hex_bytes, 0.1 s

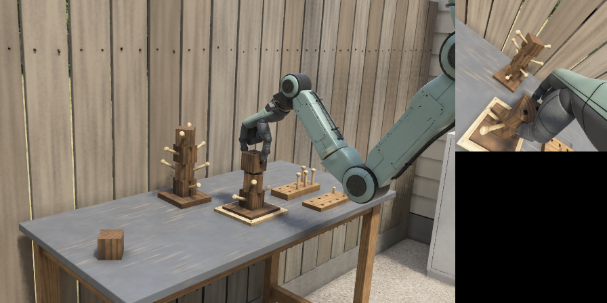R 99 375 1483, -2 100 0, -71 -1 71, 34, tips 20 20 148, 19 91 150, 8 54 76, -13 51 67. Camera 569, 1 24 97, 100 -4 0

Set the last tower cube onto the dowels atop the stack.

801802812800800800D66800800800800800800800800800800800800
